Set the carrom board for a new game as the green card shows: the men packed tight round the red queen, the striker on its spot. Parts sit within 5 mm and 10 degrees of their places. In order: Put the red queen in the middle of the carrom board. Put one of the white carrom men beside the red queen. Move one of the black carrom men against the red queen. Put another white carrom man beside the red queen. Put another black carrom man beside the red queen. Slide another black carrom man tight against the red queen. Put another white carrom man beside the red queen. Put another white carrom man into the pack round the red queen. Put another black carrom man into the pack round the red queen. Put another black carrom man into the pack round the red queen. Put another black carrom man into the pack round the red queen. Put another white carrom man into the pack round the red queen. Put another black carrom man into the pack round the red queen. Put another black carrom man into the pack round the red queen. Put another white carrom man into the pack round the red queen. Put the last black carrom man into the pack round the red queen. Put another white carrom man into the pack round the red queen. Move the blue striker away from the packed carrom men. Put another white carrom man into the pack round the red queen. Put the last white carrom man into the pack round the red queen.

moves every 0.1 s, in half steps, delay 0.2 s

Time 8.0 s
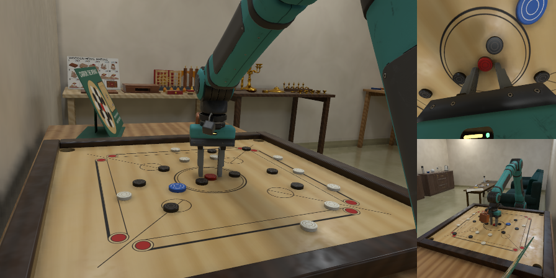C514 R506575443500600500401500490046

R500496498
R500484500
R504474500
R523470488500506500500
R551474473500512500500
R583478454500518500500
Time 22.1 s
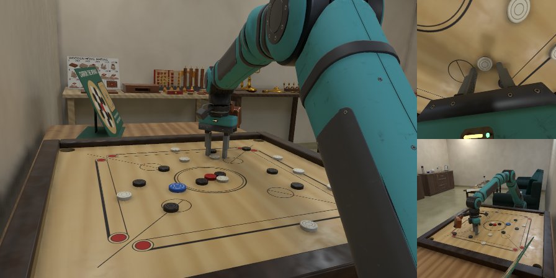C514 R512575488500600500408500540045

hold
hold
hold
R500494496
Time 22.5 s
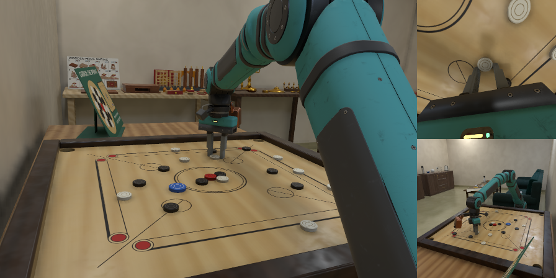C514 R512575488500600500408500540031

R498484486500500500497
R494472472500498500500
R488464448500486500500
R485464426500474500500
R481470404500460500500
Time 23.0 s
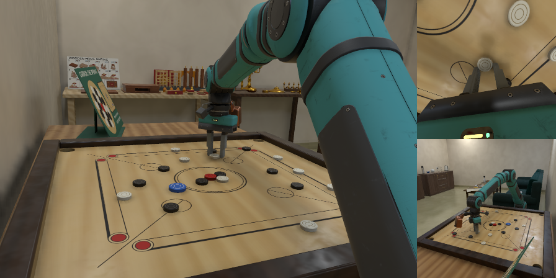C514 R511574486500600500408500540031

R479478390500452500500
R477488383500448500500
R476498382500446500500
R478506392500450500500
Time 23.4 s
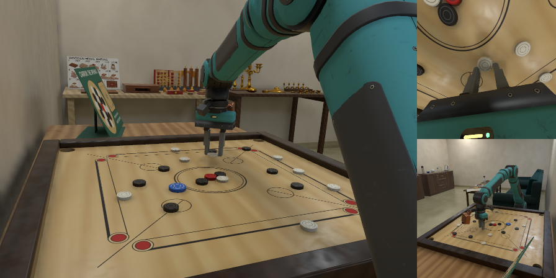C514 R509570472500600500402500521031

R482512405500458500500
R487512430500468500500
R491510454500480500500
R496504474
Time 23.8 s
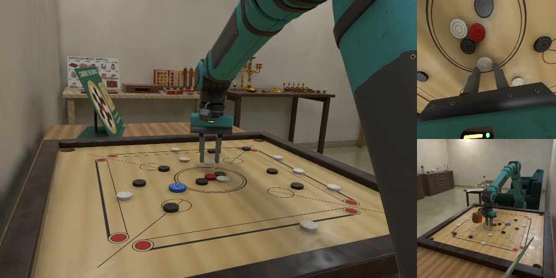C514 R506571457500600500400500496031

hold
hold
hold
hold
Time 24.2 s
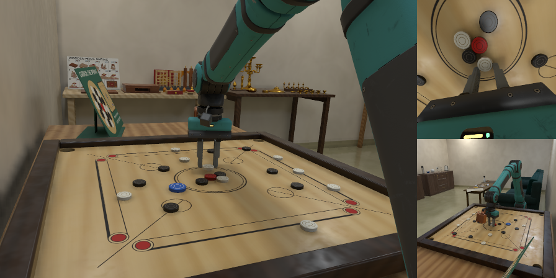C514 R505572452500600500401500489031

R500508500500498500500
R502518500
R504522496
R505516492
R505508493
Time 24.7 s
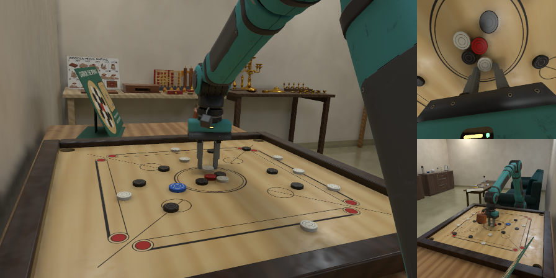C514 R505573452500600500401500489031

R503502494500500500515
R502500496
hold
hold
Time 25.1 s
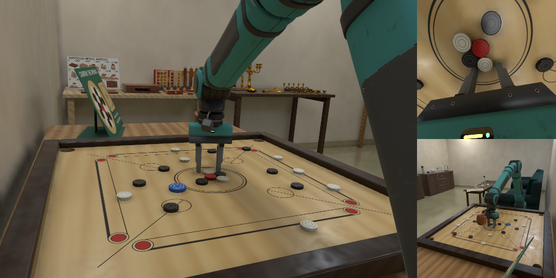C514 R505575452500600500401500489046

R500494500
R499482510
R497470526500498500500
R498464554500490500500
R500466583500480500500
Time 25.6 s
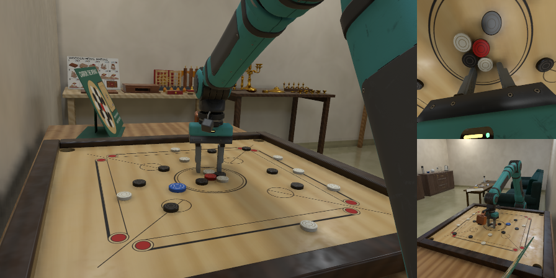C514 R505575452500600500401500489046

R502474609500470500500
R505480628500462500500
R506486640500458500500
R505492646500456500500
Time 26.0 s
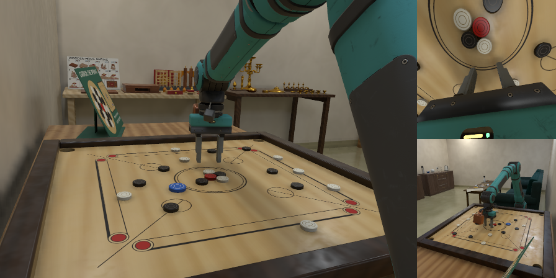C514 R505570462500600500402500481046

R506500644502456501500
R505506641502458501500
R506510627502462501500
R503512609502466501500
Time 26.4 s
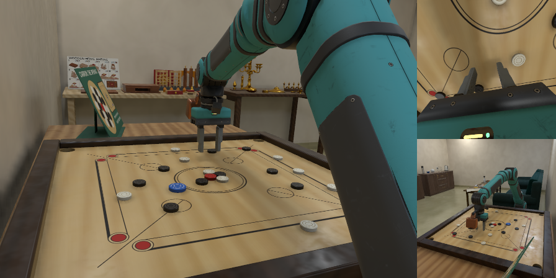C514 R506569483500600499408500460046

R504512578500476500500
R501508550500484500500
R502504526
hold
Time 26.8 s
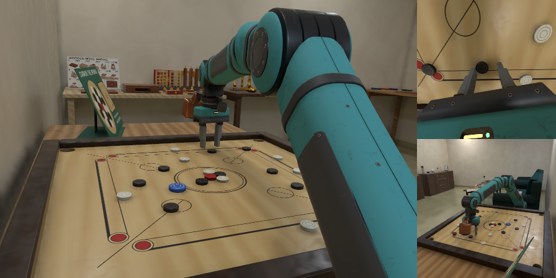C514 R507571501500600500417500444046

hold
hold
hold
R498508499
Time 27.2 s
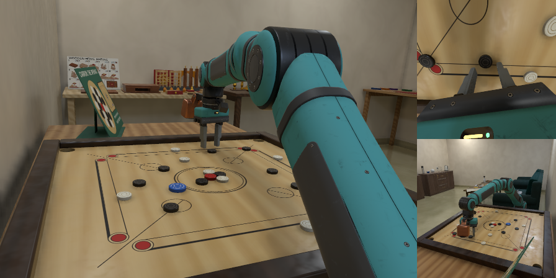C514 R507572505500600500419500441046

R498516499
R498520499
R498516499
hold
hold
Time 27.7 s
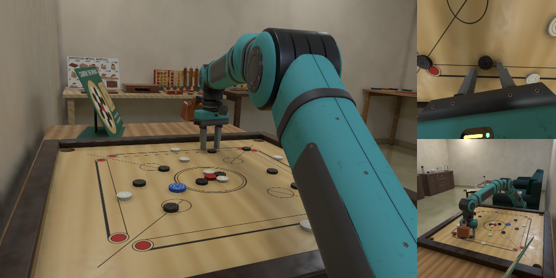C514 R507574505500600499419500441046

hold
R500496497500500500482
hold
hold
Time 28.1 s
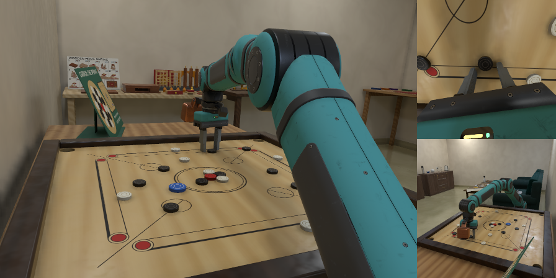C514 R507575505500600500419500441046

hold
R499490492
R497478480
R492468457502494501500
R487466431502482501500
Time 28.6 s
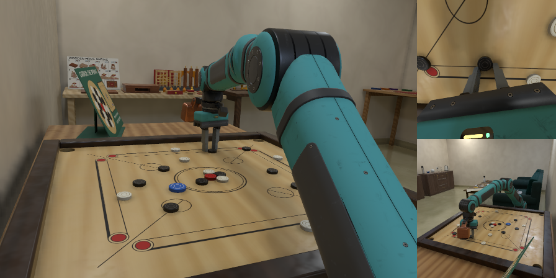C514 R507575505500600499419500441030

R481470404500468500500
R477476383500456500500
R473482370500450500500
R472486361500448500500
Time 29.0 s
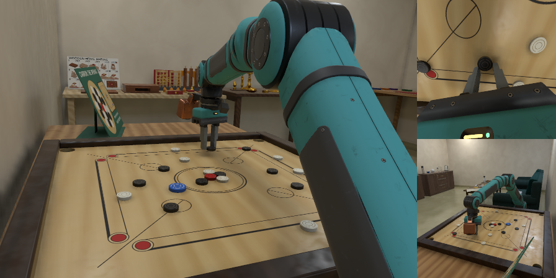C514 R505571495500600500425500433030

R473490359500446500500
R473496358500446500500
R473500358500446500500
R473504360500446500500
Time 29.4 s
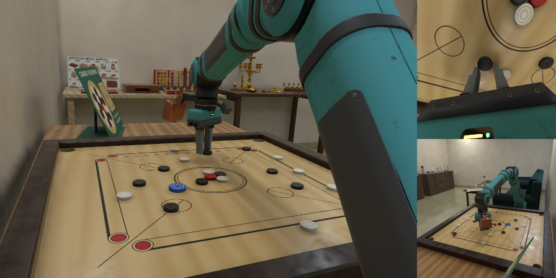C514 R501569475500600500446500416030

R477508368500450500500
R478510384498456501500
R484510406498466501500
R489508435498476501500
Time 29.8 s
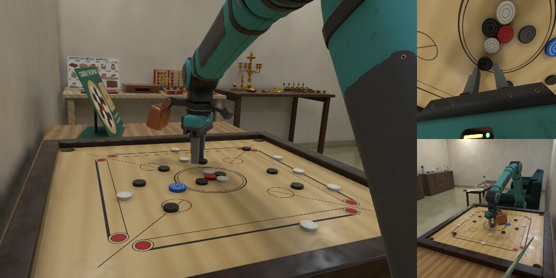C514 R497570455500600501471501404030

R493504461
hold
hold
R499498496500498500500
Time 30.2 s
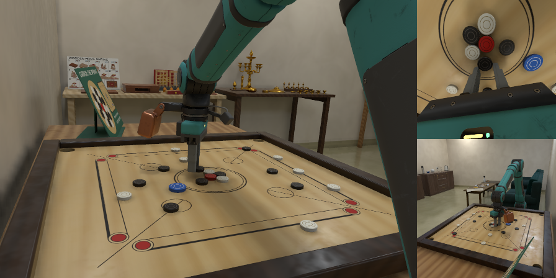C514 R495572445500600500484500401030

hold
hold
hold
R500508498
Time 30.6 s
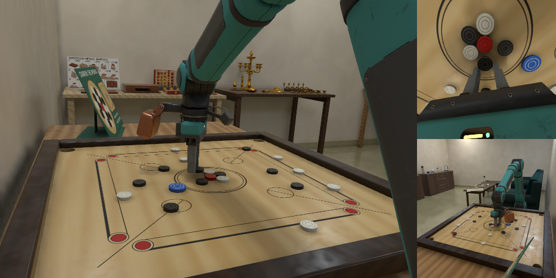C514 R495572444500600500485500401030

R502518498
R504520497
R508516499
hold
R506502499500502500515
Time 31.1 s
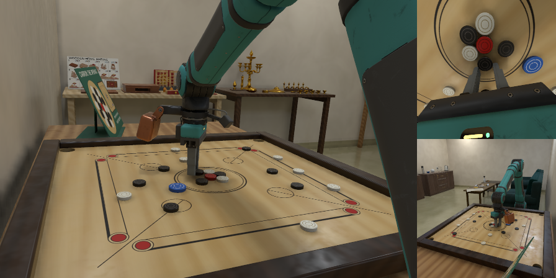C514 R495574444500600500485500401030

hold
hold
R500498498500500500500
R500494498
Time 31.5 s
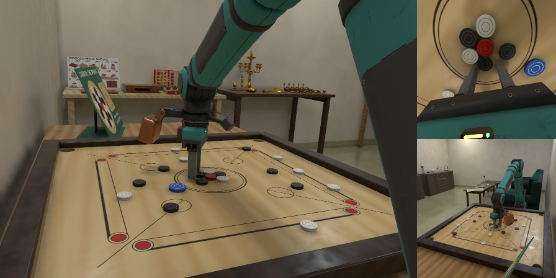C514 R496575444500600500485500401045

R498484498
R496472499500498500500
R498470490500488500500
R503474479500476500500
R507482465500464500500
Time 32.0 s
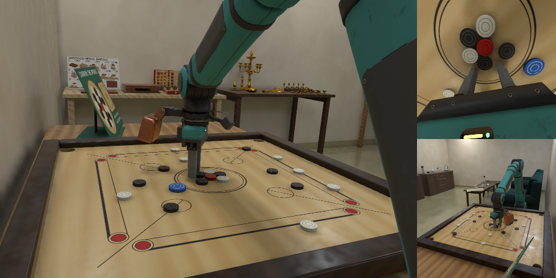C514 R496574444500600500485500401045

R509486455500454500500
R511492449500448500500
R512496446500446500500
R511500451500450500500
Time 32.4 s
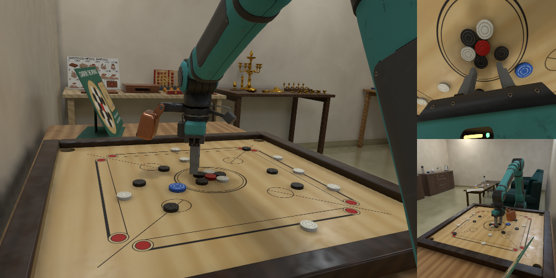C514 R496571440500600500500500400045

R508504457500456500500
R507504469500466500500
R504504478500476500500
hold
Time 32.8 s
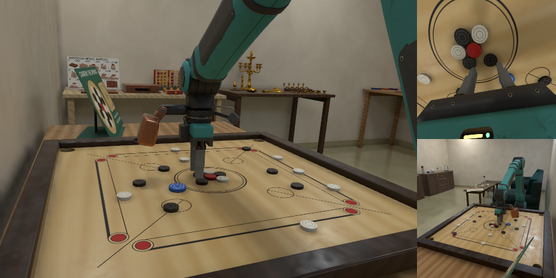C514 R498571433500600500526500404045

hold
R501498496
hold
hold
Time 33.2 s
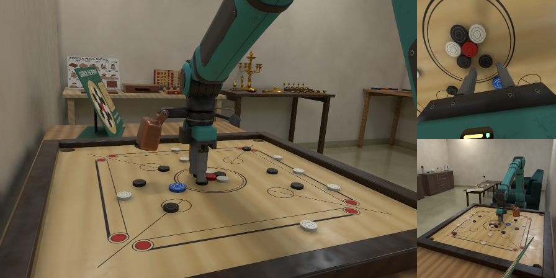C514 R498572430500600500536500407045

R501510498
R501520496
R501522496
R501516498
hold
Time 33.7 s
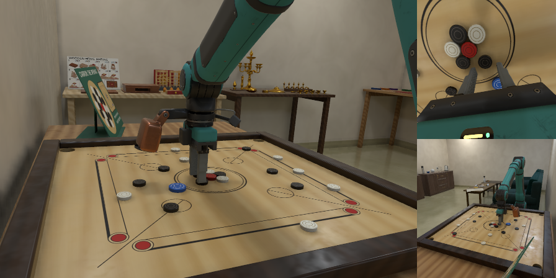C514 R498573430500600500536500407045

hold
hold
R501498498500500500483
hold
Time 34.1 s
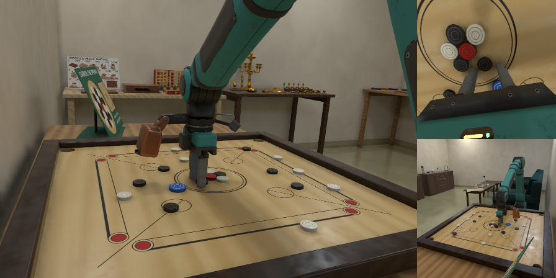C514 R498575430500600500536500407045

hold
hold
R501492498
R501478498
R505472498500494500500
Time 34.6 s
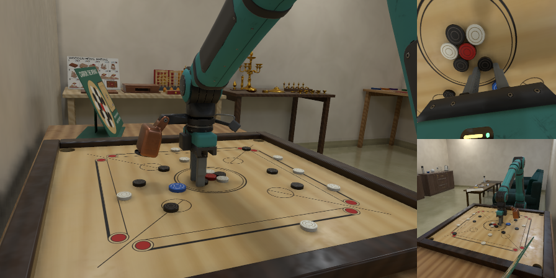C514 R498575430500600500536500407031

R514472497500482500500
R526482495500470500500
R533490494500460500500
R534496494500462500500
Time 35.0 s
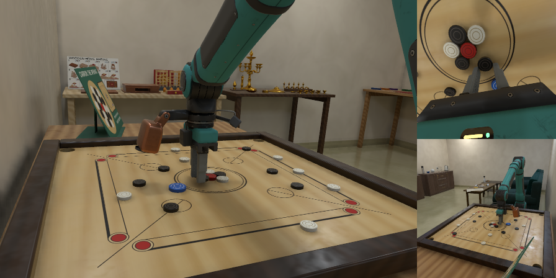C514 R499572430500600500539500408031

R525500495500470500500
R516500496500480500500
R508500498
hold
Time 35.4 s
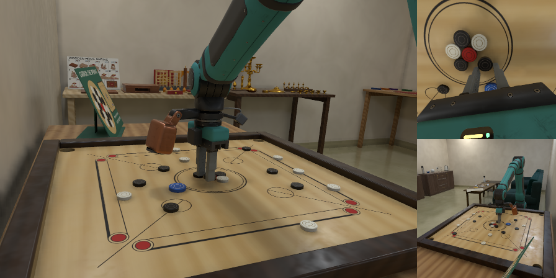C514 R504571429500600500555500417031

hold
hold
hold
R501508498
R500518500
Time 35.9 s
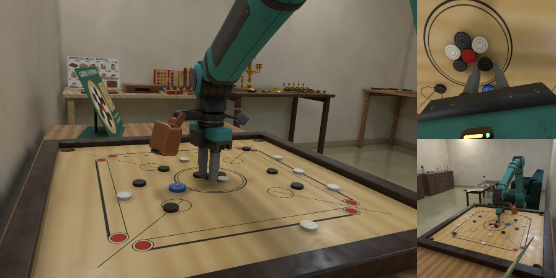C514 R505572429500600500559500419031

R502522504
R502516507
R504508505
R503502502500500500514
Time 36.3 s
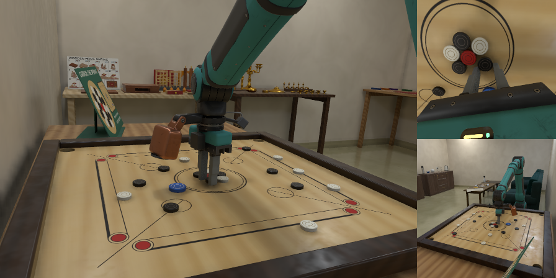C514 R505574430500600500559500419031

hold
hold
hold
R498494499
R490484493
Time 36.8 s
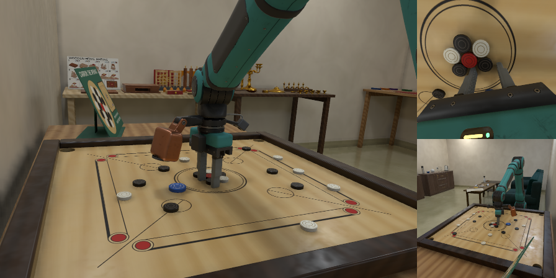C514 R505575430500600500559500419045

R477472483
R452466467
R427468454
R401474442
R382480434
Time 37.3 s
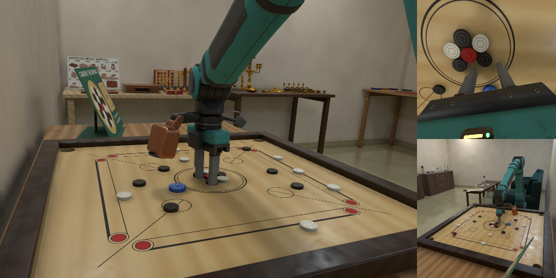C514 R503573429500600500559500419045

R374486428
R370490424
R371498425
R373504427
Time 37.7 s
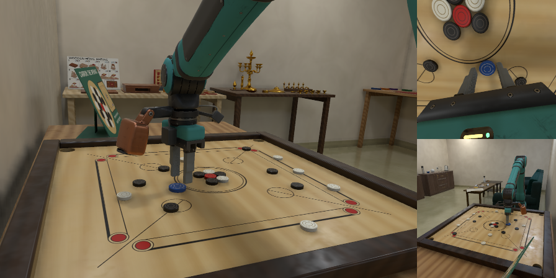C514 R487569420501600500559500419045

R385510433
R403512444
R429510458
R454508474
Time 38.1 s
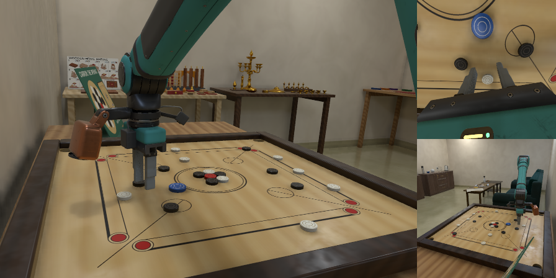C514 R468570409501600500559500419045

R476504485
R490500493
hold
hold
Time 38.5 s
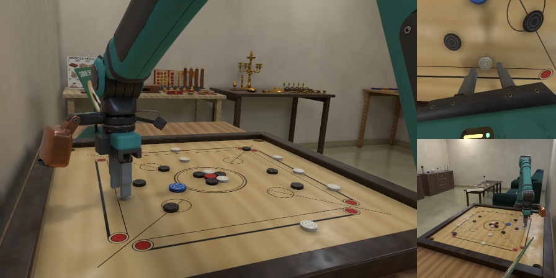C514 R458572404501600500559500419045

hold
hold
R501508498
R501518498
R501520498
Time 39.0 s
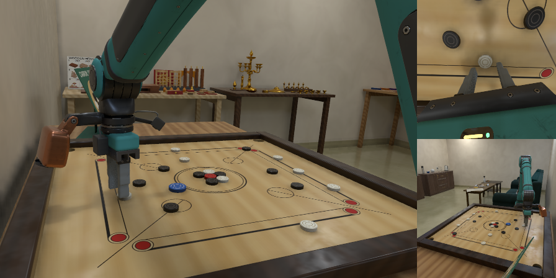C514 R458572404500600500559500419045

R501516498
hold
hold
hold
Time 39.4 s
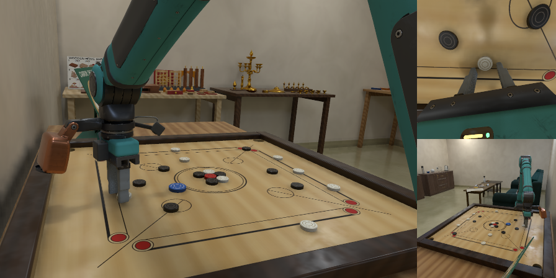C514 R458575404500600500559500419045

R501498498500500500483
hold
hold
hold
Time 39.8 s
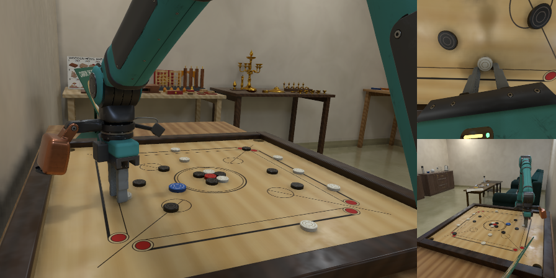C514 R458575404500600500559500419030

R508490503
R517478510
R534468525
R553466539
R574470554
R591476565
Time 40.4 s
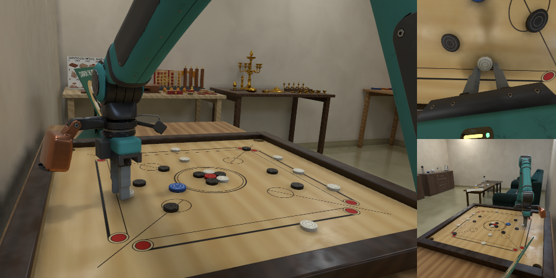C514 R459573405500600500559500419030

R602482575
R609488578
R611496579
R609502578
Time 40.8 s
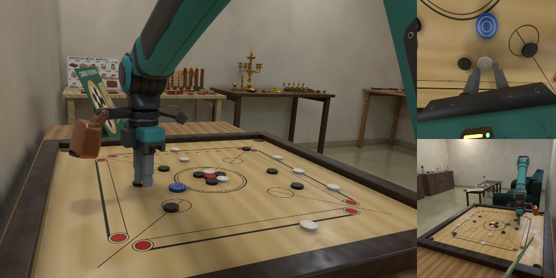C514 R471569414500600500559500419030

R602508575
R590512566
R572512550
R550508534
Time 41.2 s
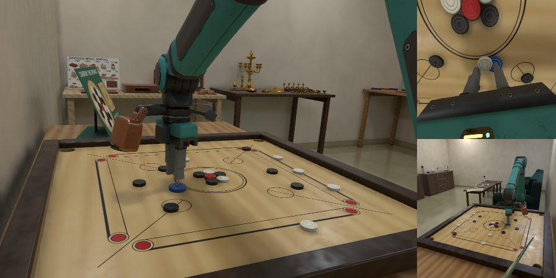C514 R487570426500600499559499419030

R530504520
hold
hold
hold
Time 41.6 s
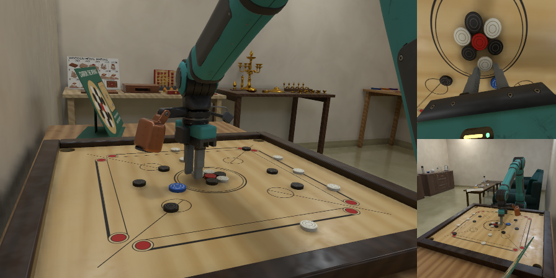C514 R496571432500600499559500419030

hold
hold
R500510500
R500520500
R502524501
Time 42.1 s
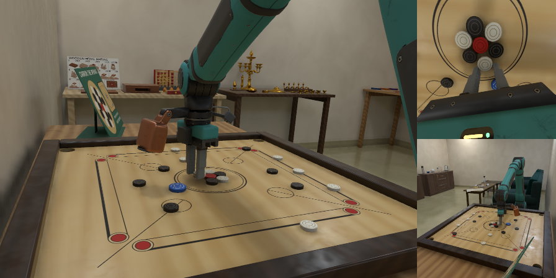C514 R497572433500600500559499419030

R505516504
R506508502
R506502502502500501515
R503500500
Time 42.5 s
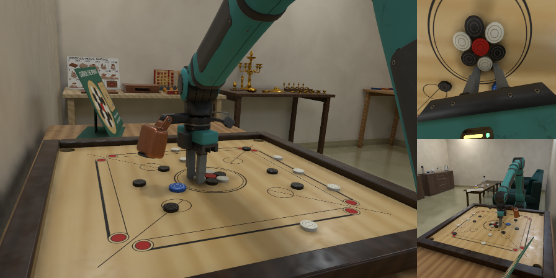C514 R497575433500600500559499419030

hold
hold
R500494497
R498484496
R500472493
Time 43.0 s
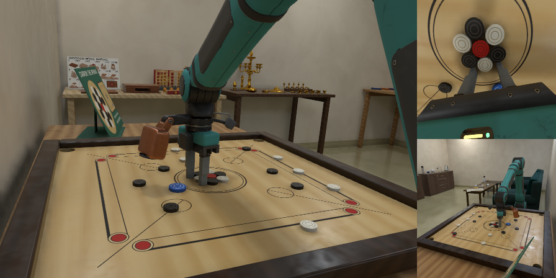C514 R498575434500600500559500419045

R517468477
R538470456
R564476430
R585482408
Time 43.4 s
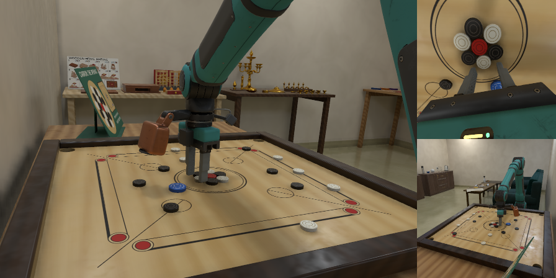C514 R498572432500600500559500419045

R598484396
R607488388
R610490385
R611494383
